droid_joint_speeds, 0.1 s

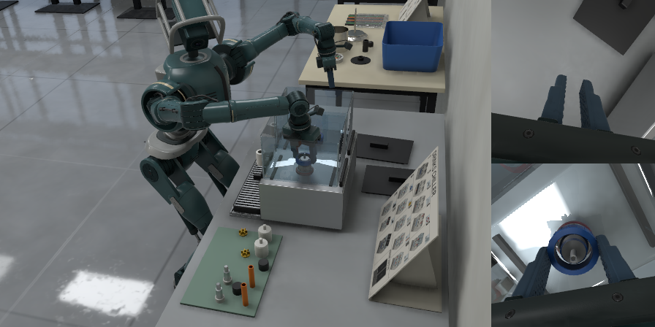R joints 113 31 -110 76 -63 81 -44, 549 -154 216, 3 16 -99, 100 -10 1, 55. L joints 123 66 -106 109 -80 95 -109, 432 328 243, 13 4 -99, 49 -87 3, 18. Torso joints 265. Base. Camera 1195 -1468 1158, -46 70 -55, 85 51 -7

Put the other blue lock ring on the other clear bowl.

[-0.04, 0.00, -0.01, 0.01, -0.03, -0.04, 0.01, 0.59, 0.00, 0.00, 0.00, 0.00, 0.00, 0.00, 0.00, 0.84, 0.000, 0.000, 0.000, 0.00]
